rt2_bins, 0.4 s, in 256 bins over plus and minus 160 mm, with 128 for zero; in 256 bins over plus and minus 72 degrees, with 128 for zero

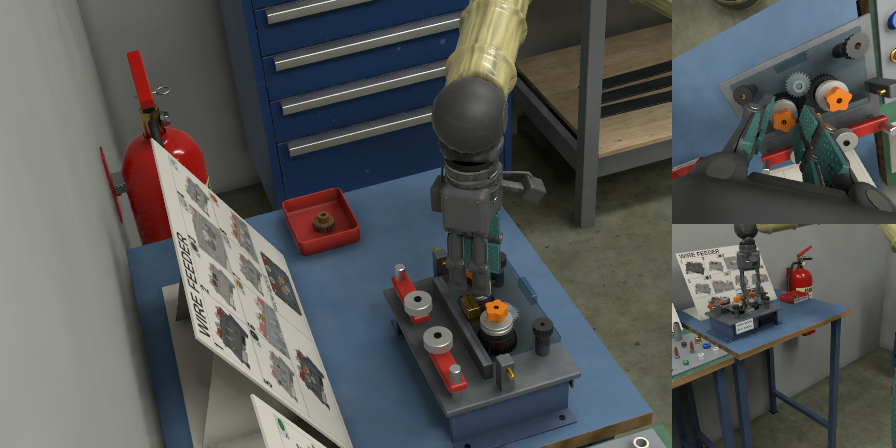R 790 -190 145, 0 0 -100, 83 56 0, 36. Camera 1400 611 1009, -37 -70 -61, -84 53 -11

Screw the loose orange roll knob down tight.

0 128 128 128 128 128 181 255
